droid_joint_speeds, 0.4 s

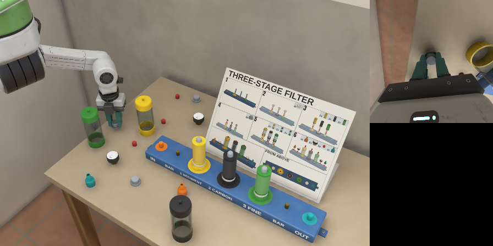R joints -67 70 117 103 -63 -71 111, 684 59 29, 0 0 -100, 38 -92 0, 24. Torso joints 503. Base. Camera -144 -689 1002, 65 35 -68, 45 -89 -3

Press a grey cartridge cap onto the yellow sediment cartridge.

[0.10, 0.17, -0.21, 0.50, -0.12, -0.32, -0.44, 0.86, -0.001, 0.000, 0.000, 0.000]
